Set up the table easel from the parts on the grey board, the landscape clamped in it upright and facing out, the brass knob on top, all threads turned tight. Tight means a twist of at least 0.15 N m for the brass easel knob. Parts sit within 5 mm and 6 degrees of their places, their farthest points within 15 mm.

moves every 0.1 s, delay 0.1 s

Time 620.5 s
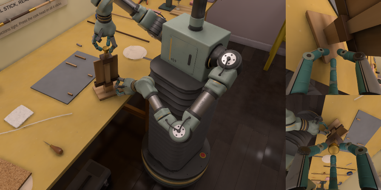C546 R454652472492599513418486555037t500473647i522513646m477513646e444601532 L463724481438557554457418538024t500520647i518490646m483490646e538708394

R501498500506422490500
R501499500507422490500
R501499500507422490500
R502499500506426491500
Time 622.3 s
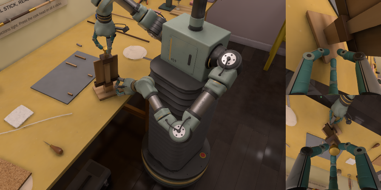C546 R454651471492599513440505420029t500479647i520512646m480512647e446599533 L463724481438557554457418538024t500520647i517490646m482490647e538708394

R502499500499503501500t500505500i501501500 Li501496502
R501499500499512502500t500502499i495498499m506497498 Lm499495501
R501499500498523503500t500503498i492496498m509495497e501499499
R501499500497542505500t500503497i492496497m510495496
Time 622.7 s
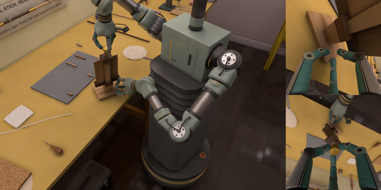C546 R454651472492599512437504423027t500483647i521512646m479512647e446600533 L463724481438557554457418538024t500520647i517490647m482490647e538708394

R502499500495558507500t500505497i491496496
R502499500494570509500 Li502496501
R501499500494575510500m508495497
R501499500494577510500t500506497i490497496m509495496
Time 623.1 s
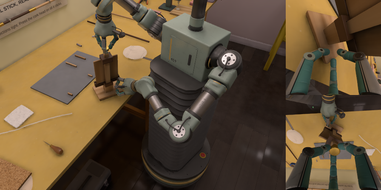C546 R454652471492599512407497464025t500483646i520510646m481511646e446600533 L463724481438557554457418538024t500520647i517490647m482490647e538708394

R501499500494578510500t500507497i488497495m510494495
R502499500493578510500i488496495m511494495
R502498500493578510500
R502498501493578510500
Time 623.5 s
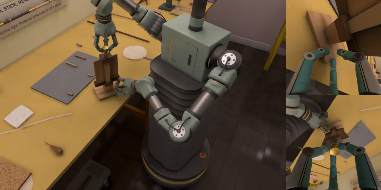C546 R454652471492599513411487544024t500483646i520510646m482510646e445601532 L463724481438557554457418538024t500520647i517490647m482490647e538708394

R502498501494578510500 Li502496501
R502499500494579510500
R502499500494579510500i487497495e498502497
R503499500493579510500
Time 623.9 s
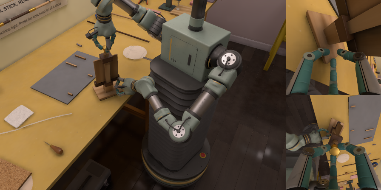C546 R454652471492599512474486596024t500483646i520510646m482510646e444602532 L463724481438557554457418538024t500520647i517490647m482490647e538708394

R503499501493578510500 Lm500495501
R503499501493578510500 Li502496501
R502499501494578510500
R502499500494578510500
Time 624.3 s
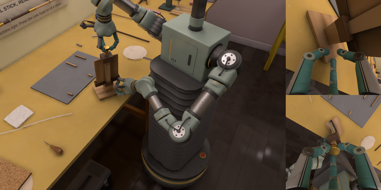C546 R454652471492599512554495584024t500483646i520510646m482510646e443603532 L463724481438557554457418538024t500520647i517490647m482490647e538708394

R502499500494578510500
R502499500494578510500 Li503496501m500496501
R503499500493579510500
R503500500493579509500
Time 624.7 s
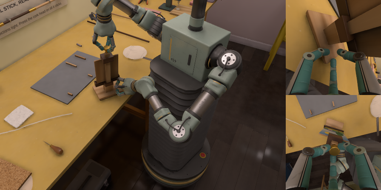C546 R454652471491599512598507516024t500483646i520510646m481510646e442605531 L463724481438557554457418538024t500520647i517490647m482490647e538708394

R503499500493579509500
R502499500494578509500 Li502495501
R502499500494578510500
R502499500494578510500
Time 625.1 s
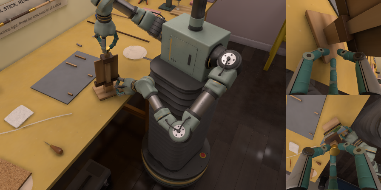C546 R454652472492599512577514438024t500483646i519510646m481510646e440608530 L463724481438557554457418538024t500520647i518490646m483490647e538708394

R503499500494578510500
R503499500494578510500
R503499500494575509500
R502499500495555507500
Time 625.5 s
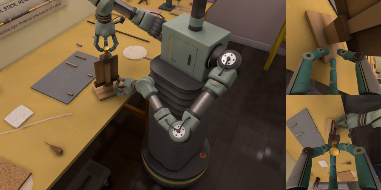C546 R454652472492599513504513401024t500483646i519511646m481510646e438610529 L463724481438557554457418538024t500520647i518490646m483490647e538708394

R502499500497533504500
hold
hold
hold
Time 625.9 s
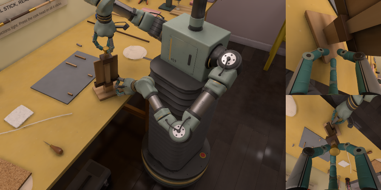C546 R454652472492599512458508410024t500483646i519511646m481510646e437612528 L463724481438557554457418538024t500520647i518490646m483490647e538708394

Li501496502
Rt500505498i491498497m509496497
Rt500502499i497499499m503499499
R501499500500497500500t500499500i501500500m499500500
R501499500501487499500t500498500i502501500m498501500 Lm499496500
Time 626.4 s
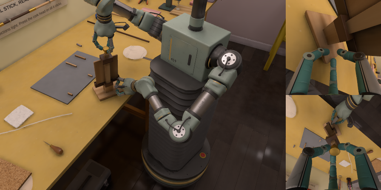C546 R454652472492599512457508410026t500483646i520511646m480510647e437612528 L463724481438557554457418538024t500520647i517490647m483490647e538708394

R501499500502474497500t500497500i503502500m497502500
R502499500504456494500t500496500i503502500m497502500
R502499500505441492500 Lm499496501
R502498500506430491500t500495500i499500500m500501500
